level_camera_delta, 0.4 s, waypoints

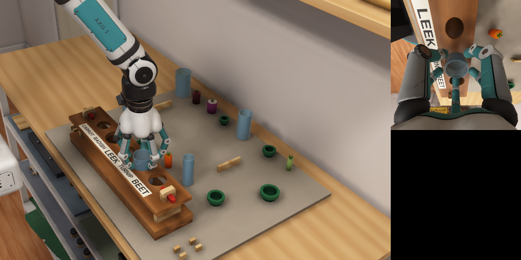R -104 751 939, 1 100 0, 94 -1 -34, 60, tips 0 -37 147, 37 -12 147, 23 31 146, -22 30 146, -36 -12 146. Base. Camera 1729, 2 58 82, 100 -4 0

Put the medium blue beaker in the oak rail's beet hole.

R509474508500500500508t500495500i503499500m502503500r498503500l496499500 B500500500
